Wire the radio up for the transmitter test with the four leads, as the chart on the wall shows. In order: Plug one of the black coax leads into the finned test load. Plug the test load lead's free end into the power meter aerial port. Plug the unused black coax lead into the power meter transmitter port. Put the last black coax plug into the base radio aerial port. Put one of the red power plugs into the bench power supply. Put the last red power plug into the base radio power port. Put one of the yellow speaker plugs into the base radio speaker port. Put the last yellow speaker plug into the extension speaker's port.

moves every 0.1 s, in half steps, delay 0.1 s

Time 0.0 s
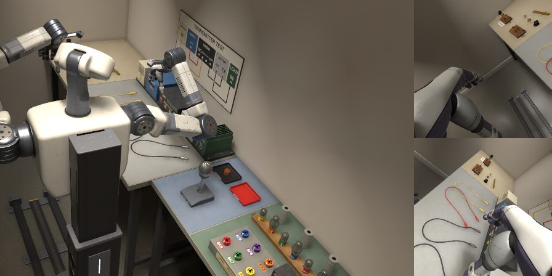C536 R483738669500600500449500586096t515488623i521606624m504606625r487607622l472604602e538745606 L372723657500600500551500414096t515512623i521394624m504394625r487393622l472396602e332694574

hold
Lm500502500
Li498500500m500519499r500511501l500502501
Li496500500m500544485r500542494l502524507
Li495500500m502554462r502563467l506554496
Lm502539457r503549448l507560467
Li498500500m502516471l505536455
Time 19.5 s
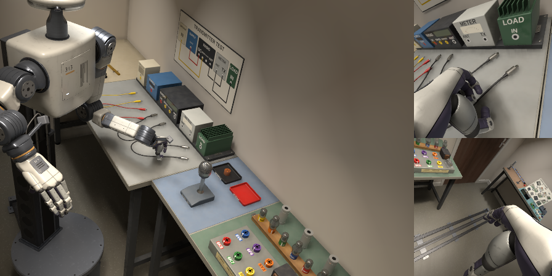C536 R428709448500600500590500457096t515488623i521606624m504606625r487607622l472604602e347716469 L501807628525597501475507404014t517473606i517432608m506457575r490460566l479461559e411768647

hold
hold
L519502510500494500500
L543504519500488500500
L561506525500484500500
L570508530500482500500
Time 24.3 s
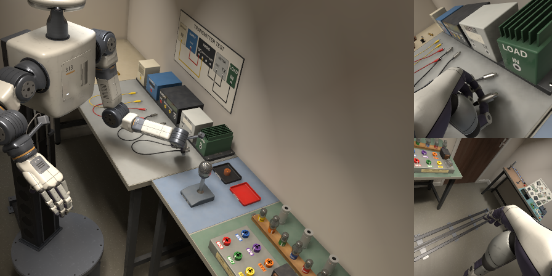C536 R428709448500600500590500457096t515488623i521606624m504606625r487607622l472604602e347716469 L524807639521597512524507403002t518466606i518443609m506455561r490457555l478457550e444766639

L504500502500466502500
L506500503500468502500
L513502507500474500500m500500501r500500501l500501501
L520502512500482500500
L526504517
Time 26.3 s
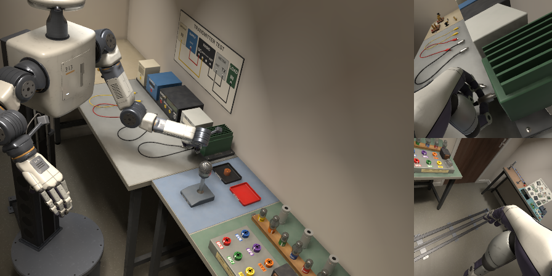C536 R428709448500600500590500457096t515488623i521606624m504606625r487607622l472604602e347716469 L538808649517597519553507415002t517466606i518443609m506455562r490457556l478458551e463758634

L511500505t501487492i504518488
L513500507t502484490i505521485
L517500508t503482488i506523482
L517498508t504479486i506526480
L521498508t505477484i507528477
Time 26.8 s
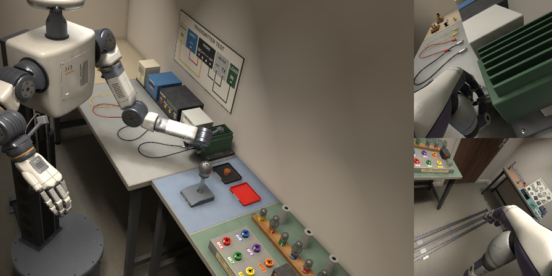C536 R427709448500600500590500457096t515488623i521606624m504606625r487607622l472604602e347716469 L540808650517597519553507416001t516465605i518443609m506455562r490457556l478458551e465757634

L523498509t505475482i507529475
Li508530474
hold
hold
hold
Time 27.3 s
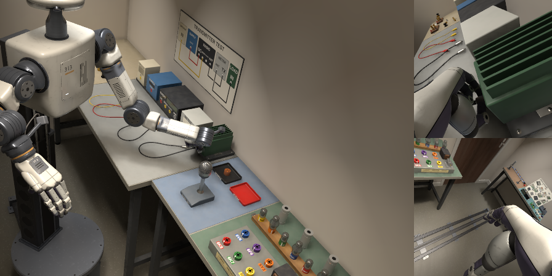C536 R427709448500600500590500457096t515488623i521606624m504606625r487607622l472604602e347716469 L541808650517597519553507416000t514463604i518441609m506455562r490457556l478458551e466756634

L506500503
L500500502
L496500500
L492500501
hold
hold
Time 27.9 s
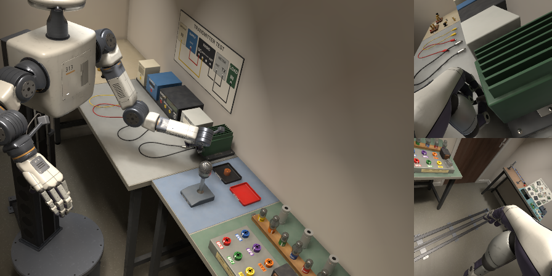C536 R428709448500600500590500457096t515488623i521606624m504606625r487607622l472604602e347716469 L541808650518597519553507415000t516464605i518442609m506455562r490457556l478458551e465757634

L494500501
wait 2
Lt503487493i504518489
Lt500500501i500501500
Lt500502500i500498500
Lt500504499i500496499
L496502500t499509500i499491498m500501503r500501502l500501501
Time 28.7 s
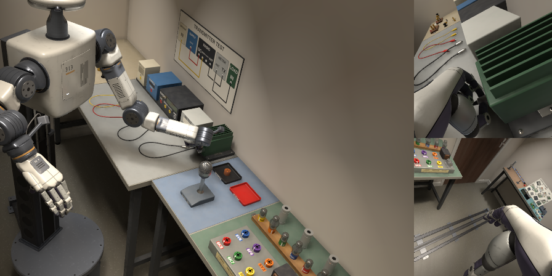C536 R428709448500600500590500457096t515488623i521606624m504606625r487607622l472604602e347716469 L540808650518597519553507415004t517466606i518440609m506455562r490457556l478458551e464757634

Lt500510502i499491499m500502507r500504504l501503503
Lt500506501i499495499m500502507r500501505l500502505
Lt501500500i500499500m500501507r500501503
Li500501500m500500505r500500502l500500502
Lr500500502l501500502
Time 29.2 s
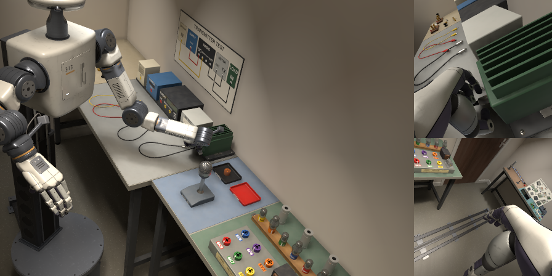C536 R428709448500600500590500457096t515488623i521606624m504606625r487607622l472604602e347716469 L540808650517597519553507415016t517475606i517431608m506457571r490459561l478461556e464757634

L494490497i500501500m500499502r500500502
L483468490r500500502l500500502
L475458489500502500500m500500501r500500502l500500502
L475462497500506500500r500500502
L483474506500516500500r500500502l500500501
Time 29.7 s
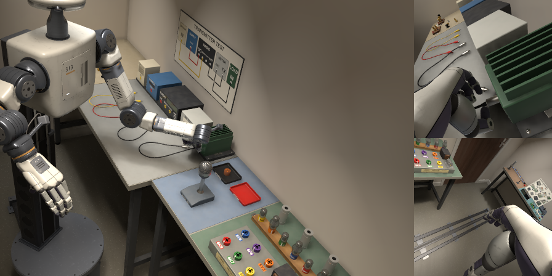C536 R428709448500600500590500457096t515488623i521606624m504606625r487607622l472604602e347716469 L536802648518597518552507415014t517474606i517432608m506456574r490459564l478461558e459760634

L490484513500528500500
L494494515500536500500e463520545
L494496517500538500500
L496498519502538500500
L496498519502538500500
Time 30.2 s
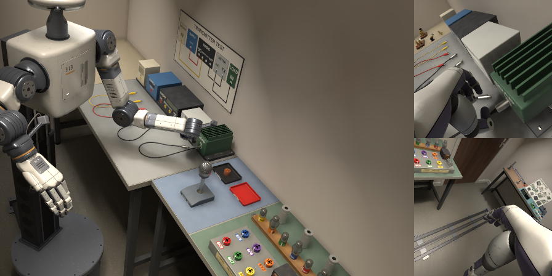C536 R428709448500600500590500457096t515488623i521606624m504606625r487607622l472604602e347716469 L534799652522597513526507404014t517474606i517432608m506457574r490459566l478461559e450765645

L496500521500538500500
L497500523500538500500
L497500523500538500500
L497500523500538500500
L497500523500538500500e467496564
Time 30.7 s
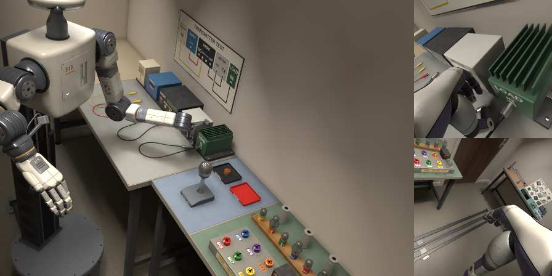C536 R428709448500600500590500457096t515488623i521606624m504606625r487607622l472604602e347716469 L533799657525597505492507401014t517474606i517432608m506457574r490459566l478461559e440766658

L497500523500538500500
L503500528500538500500
L510502533498538500500i499496500
L515502539498540502500i499493501
L517504542496540502500i499490501
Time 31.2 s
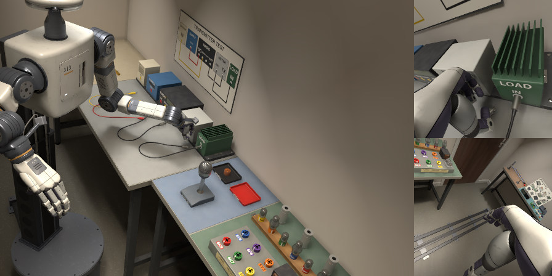C536 R426709447501600500590500457096t515488623i521606624m504606625r487607622l472604602e347716469 L530798660527596498460509409010t517474606i518441606m506457574r490459566l478461559e430764674

L524504546497540504500i498486502
L526506549497540506500i498483503e496462581
L530506549495534507500i497479503e504464570
L536506544i497476503e513474543
Li496473503
